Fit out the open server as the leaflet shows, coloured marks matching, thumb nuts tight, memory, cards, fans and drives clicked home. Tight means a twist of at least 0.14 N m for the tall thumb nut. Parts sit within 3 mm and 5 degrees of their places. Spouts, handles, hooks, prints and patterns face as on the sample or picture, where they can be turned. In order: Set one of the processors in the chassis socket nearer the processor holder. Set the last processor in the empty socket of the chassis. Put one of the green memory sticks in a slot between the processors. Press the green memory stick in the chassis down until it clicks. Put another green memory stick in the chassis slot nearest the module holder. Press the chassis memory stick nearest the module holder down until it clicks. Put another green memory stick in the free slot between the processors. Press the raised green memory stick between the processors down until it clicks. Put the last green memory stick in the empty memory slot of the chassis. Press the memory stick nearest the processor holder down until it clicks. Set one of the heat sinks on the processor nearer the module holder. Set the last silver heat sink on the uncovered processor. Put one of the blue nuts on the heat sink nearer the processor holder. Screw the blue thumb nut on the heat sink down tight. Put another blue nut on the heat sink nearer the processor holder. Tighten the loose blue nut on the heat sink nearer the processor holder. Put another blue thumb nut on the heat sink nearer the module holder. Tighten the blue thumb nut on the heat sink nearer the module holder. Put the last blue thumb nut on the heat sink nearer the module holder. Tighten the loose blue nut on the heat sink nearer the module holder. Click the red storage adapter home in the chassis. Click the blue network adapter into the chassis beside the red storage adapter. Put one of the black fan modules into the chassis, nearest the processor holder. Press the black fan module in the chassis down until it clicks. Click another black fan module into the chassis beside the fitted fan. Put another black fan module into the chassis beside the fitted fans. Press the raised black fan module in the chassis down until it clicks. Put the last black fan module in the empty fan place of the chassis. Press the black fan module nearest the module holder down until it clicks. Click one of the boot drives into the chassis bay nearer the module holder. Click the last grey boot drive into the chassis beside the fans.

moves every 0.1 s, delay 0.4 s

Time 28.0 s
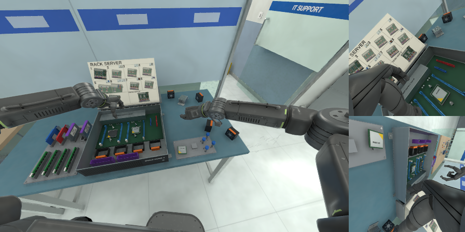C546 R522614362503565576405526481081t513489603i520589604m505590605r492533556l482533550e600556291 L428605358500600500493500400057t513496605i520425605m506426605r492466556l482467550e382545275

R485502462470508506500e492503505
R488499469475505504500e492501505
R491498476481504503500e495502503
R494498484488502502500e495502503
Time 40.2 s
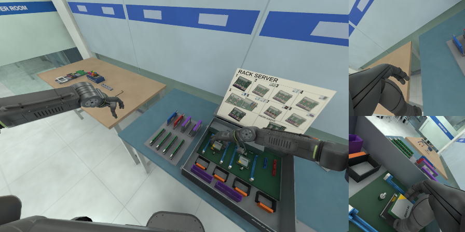C546 R563650336499600500417499556047t513510604i520569606m505569605r492536549l482534544e617567271 L428604358500600500493500400057t513496605i520425605m506426605r492466556l482467550e381545275

hold
R500501499
R500500499
hold
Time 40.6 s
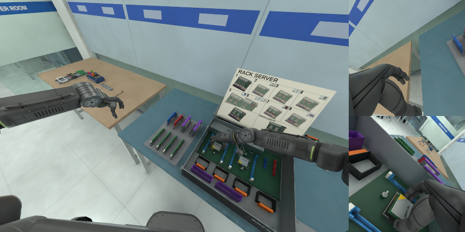C546 R563652336499600500417499556047t513510604i520569606m505569605r492536549l482534544e616569271 L428604358500600500493500400057t513496605i520425605m506426605r492466556l482467550e382545275

hold
hold
R500500498t499507500m500497500
hold
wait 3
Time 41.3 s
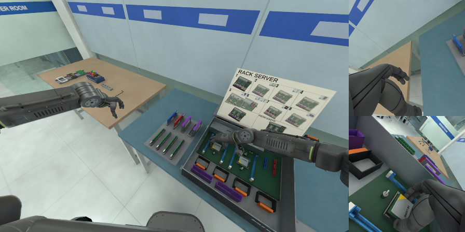C546 R563653336499600501417499556047t513510604i520569606m505569605r492536549l482534544e616569271 L428604358500600500493500400057t513496605i520425605m506426605r492466556l482467550e381545275

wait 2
R501500498t500503500i500498500m500498500
R501501498t499500500i500499500m500499500
Rt500499500i500501500m500501500
Rt500498500i500502500m500502500
Rt500498500i500503500m500503500
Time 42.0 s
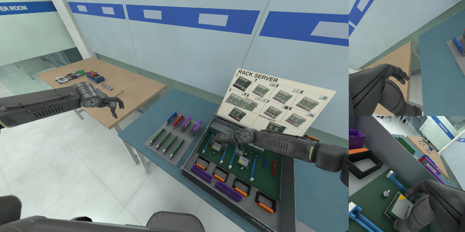C546 R563653336499600500417499556047t512510605i520569606m505570605r492536549l482534544e616569271 L428604358500600500493500400057t513496605i520425605m506426605r492466556l482467550e382545275

Rt500497500i500503500m500503500
Rt500495500i500505500m500505500
R499498499
R499488499t500498500m500501500
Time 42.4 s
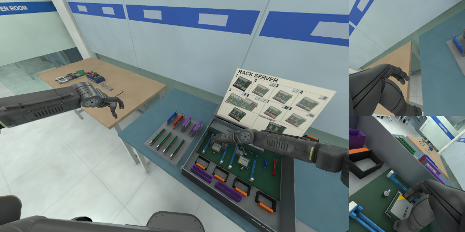C546 R563653336499600501417499556050t512509605i520571606m505571605r492536549l482534544e616569271 L428604358500600500493500400057t513496605i520425605m506426605r492466556l482467550e382545275

R500479499t501499500i500499500r500499502l500500501
R500480499t501500500r500498503
Rr500499502l501499504
Rr500500502
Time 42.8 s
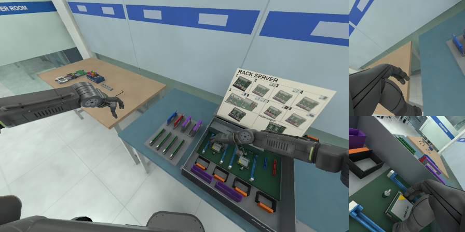C546 R563653336499600500417499556059t512504605i520576606m505576605r492536549l482534544e616569271 L428604358500600500493500400057t513496605i520425605m506426605r492466556l482467550e382545275

Rr500500502l500499503
hold
R499497499t500502500i500499500m500497500r500500503l500500502
R497486499t500507500i500493500m500492500
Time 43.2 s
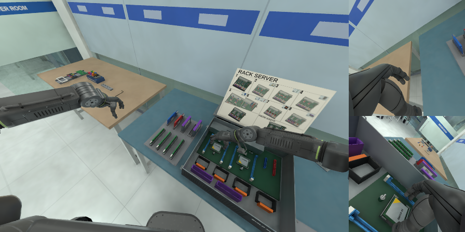C546 R563648336499600501417499556059t512504605i520575606m505575605r492534551l482533547e617566270 L428604358500600500493501400057t513496605i520425605m506426605r492466556l482467550e382545275

R492473499t500511500i500489500m500488500e502483502
R479462500t500510500i500489500m500488500e499480507
R464458501t500510500i500488500m500488500e494479514
R449464502t500510500i500488500m500489500e485482525
R439473503t500510500i500494500m500494500
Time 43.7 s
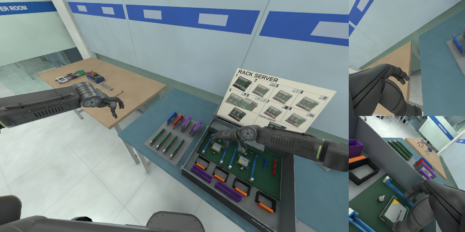C546 R562645336499600501417499556050t513508605i520570606m505570605r492534555l482533550e618566270 L428604358500600500493500400057t513496605i520425605m506426605r492466556l482467550e381545275

R433483504t500504500i500495500m500496500
R431490504500500500500t500500499i500498499
R431496503t500505499i499496499m500496499r500500499l500500499
R431500503t500503500i500499500m500500499r500499500l501500500
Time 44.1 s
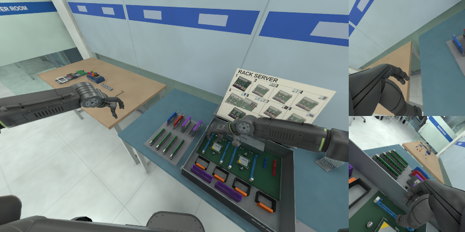C546 R550632337499600501417499556022t513521605i520555606m505555606r492534555l482533550e616559273 L428604358500600500493500400057t513496605i520425605m506426605r492466556l482467550e381545275

R431504503m500501500e451510536
R432508503i500501500r500500501
R437516503500501500500
R444524502
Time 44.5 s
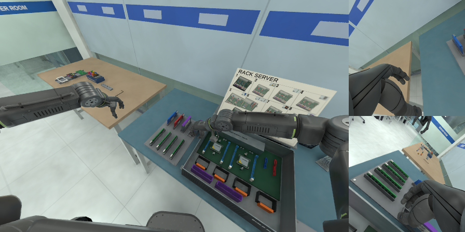C546 R526629338500600500417500556014t513525604i520552605m505551605r492534555l482533550e605557286 L428604358500600500493500400057t513496605i520425605m506426605r492466556l482467550e382545275

R459529501
R475529500
R490521499
hold
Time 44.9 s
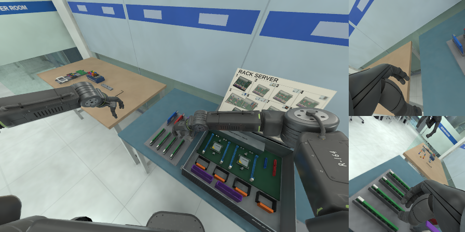C546 R503633340501600500417501556014t513526605i520552605m505553605r492534556l483533550e589561297 L428604358500600500493500400057t513496605i520425605m506426605r492466556l482467550e382545275

hold
hold
hold
hold
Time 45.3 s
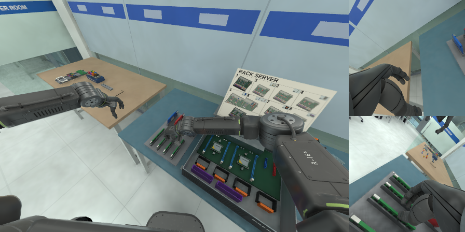C546 R494642340500600500418501557014t513526605i520552605m505553605r492534556l483533550e578569300 L428604358500600500493500400057t513496605i520425605m506426605r492466556l482467550e382545275

hold
R502499500
hold
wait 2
R501509498
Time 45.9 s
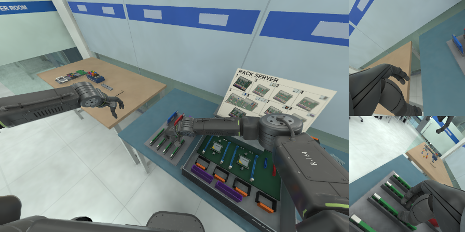C546 R494642340500600500418500557014t513526605i520552605m505553605r492534556l483533550e578570300 L428604358500600500493500400057t513496605i520425605m506426605r492466556l482467550e382545275

R501518497
R501524497e494512498
R501522498
R501514499
hold
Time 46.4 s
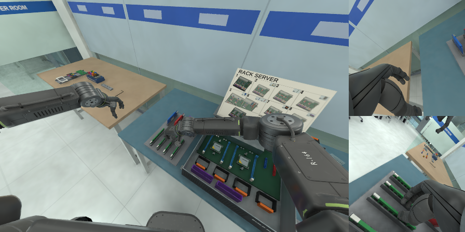C546 R495643340500600500418500557014t513526605i520552605m505553605r492534556l483533550e578570300 L428604358500600500493500400057t513496605i520425605m506426605r492466556l482467550e382545275

R501501499
hold
hold
R500499499501499501500t500506500i500496500m500495500
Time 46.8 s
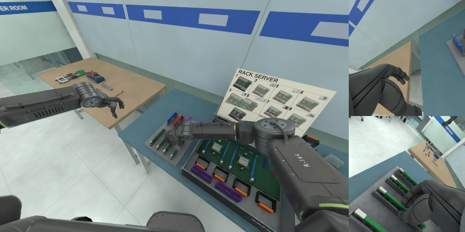C546 R495651340500600500418500557014t513526605i520552605m505553605r492534556l483533550e576574300 L428604358500600500493500400057t513496605i520425605m506426605r492466556l482467550e382545275

hold
Rt500506500i500495500m500495500
Rt500506500i500495500m500495500
Rt500501500i500495500m500495500
Rt500503499i500498500m500499499
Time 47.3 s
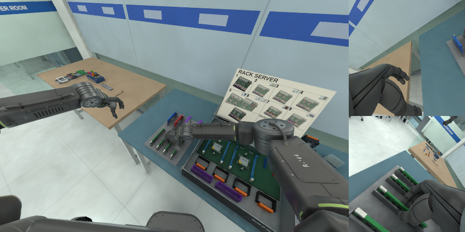C546 R495651340500600500418500557012t513527605i520552605m505552605r492534556l483533550e576575299 L428604358500600500493500400057t513496605i520425605m506426605r492466556l482467550e382545275

Rt501510496i499497498m500496497r500500499l500500499
Rt502518493i498494497m499493496r500500497l500500498
Rt502522491i498491496m499490495
Rt502520491r500500497l500500498
